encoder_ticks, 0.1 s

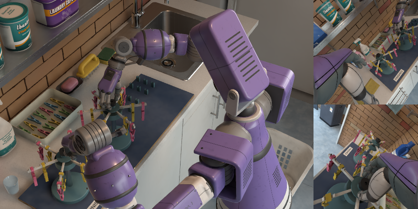R joints 98 28 -84 68 115 -70 -50, 529 -42 225, 0 0 -100, 6 100 0, 38, tips 15 21 124, 23 73 125, 7 74 125, -10 40 66. L joints 91 82 -29 101 102 -105 1, 329 399 449, 0 0 -100, -92 39 0, 90, tips 15 6 124, 23 -99 125, 6 -99 125, -10 -40 66. Torso joints 534. Base. Camera -263 1072 1477, 35 -65 -68, -88 -48 1
3165,2362,1090,2824,3356,1255,1477,38,15,21,124,23,73,125,7,74,125,-10,40,66,3081,2986,1713,3201,3207,859,2060,90,15,6,124,23,-99,125,6,-99,125,-10,-40,66,534,0,0,2048

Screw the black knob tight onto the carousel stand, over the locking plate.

3163,2352,1095,2804,3362,1237,1447,38,15,21,124,23,73,125,7,74,125,-10,40,66,3080,2985,1713,3201,3207,859,2060,90,15,6,124,24,-99,126,6,-100,126,-10,-41,66,534,0,0,2048
